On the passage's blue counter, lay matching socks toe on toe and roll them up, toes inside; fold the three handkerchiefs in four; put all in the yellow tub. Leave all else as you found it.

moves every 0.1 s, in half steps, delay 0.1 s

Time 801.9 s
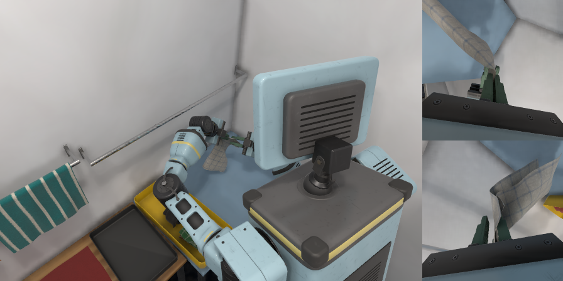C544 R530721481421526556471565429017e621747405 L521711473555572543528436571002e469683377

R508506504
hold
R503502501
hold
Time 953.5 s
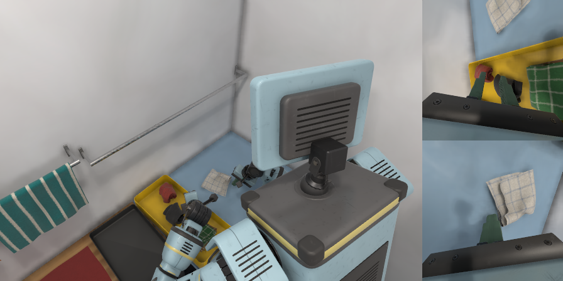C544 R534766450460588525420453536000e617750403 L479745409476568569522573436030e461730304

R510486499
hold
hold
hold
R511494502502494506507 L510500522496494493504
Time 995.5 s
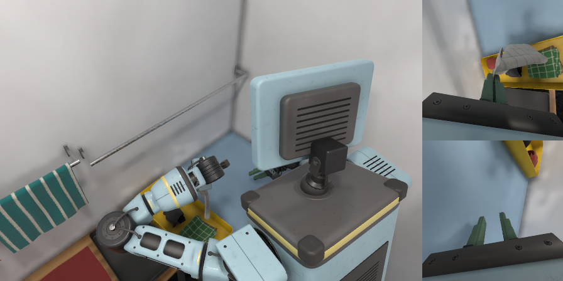C544 R555755453426567510434426510030e650748402 L486702407474583550520555419002e439672335

hold
L501498502501502502500
L504484511503514508500
L509468520506526513500
L513462525508532516500
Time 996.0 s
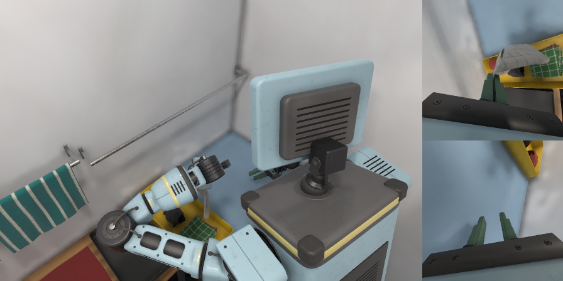C544 R555755453426567510434426510030e650748402 L487700408474581552512557419002e440671336

L515466526508534518500
L517476530508534516500
L519484532508534516500
L523492530510530518500
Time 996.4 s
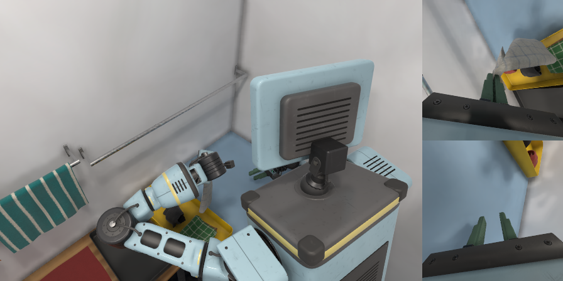C544 R555755453426567510434426510030e650748402 L490694414479575563485561422002e440668337

L526498533511528520500
L529500537511526520500
L533502542511526520500
L538502544511526520500
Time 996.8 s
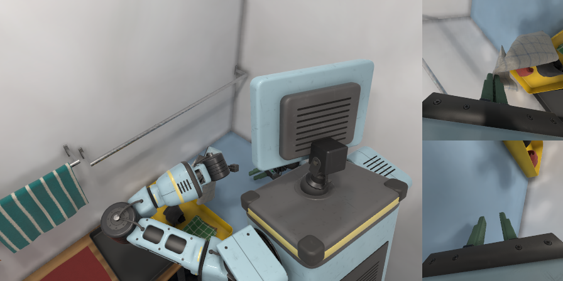C544 R555755453426567510434426510030e650748402 L496693422482567572461563432002e441669341

L541504547509526520500e518498540
L545506550509526520500e521496544
L550506553511526520500
L553508556511526520500
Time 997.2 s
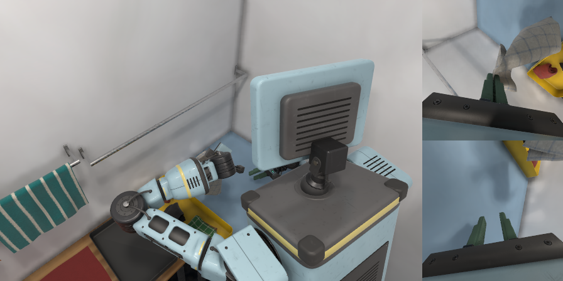C544 R555755453426567510434426510030e650748402 L505694432487559579440559446002e445669350

L556510559511526520500
L559514562511526520500
L558516559511526520500
L538510536506516513500
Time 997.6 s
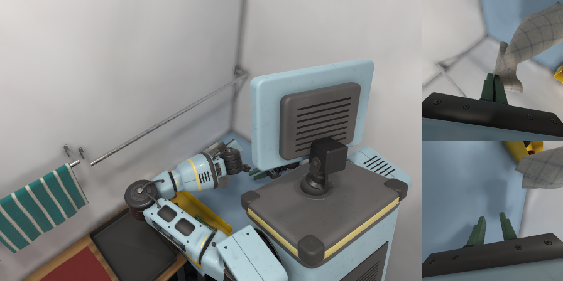C544 R555755453426567510434426510030e650748402 L517697445495552585423552464002e451671361

hold
L500500500
hold
hold
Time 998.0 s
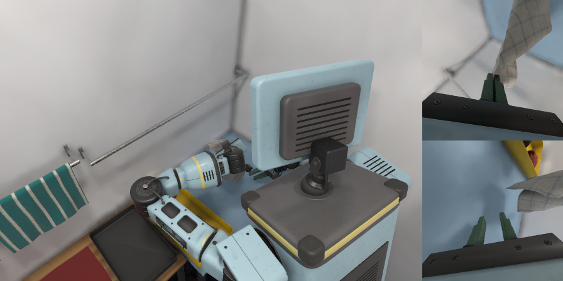C544 R555755452426567510434426510030e650748402 L520697448497550587419550468002e454672365

hold
hold
hold
hold
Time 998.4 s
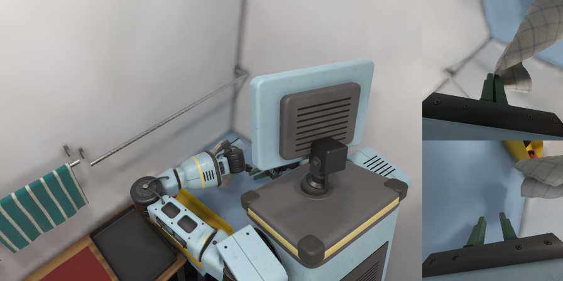C544 R555755453426567510434426510030e650748402 L520698448497550587419550468002e454672365

hold
hold
hold
hold
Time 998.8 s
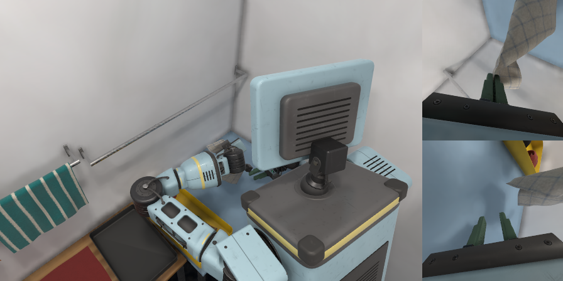C544 R555755453426567510434426510030e650748402 L520698448497550587419550468002e454672365

hold
hold
hold
hold
